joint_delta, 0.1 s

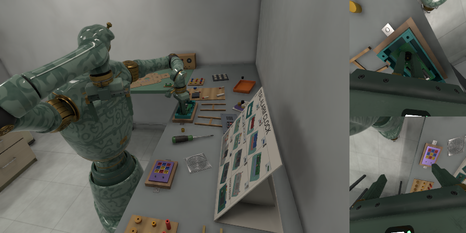R joints 147 49 -91 127 -90 121 -86, 347 -182 1081, -1 0 -100, 82 57 -1, 110. L joints 91 69 -81 134 119 -110 150, 397 272 844, 1 0 -100, -76 65 -1, 15. Torso joints 204. Base. Camera 820 -619 1404, -41 75 -51, 91 40 -12

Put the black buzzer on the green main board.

L499500501502498502500510 B500500500
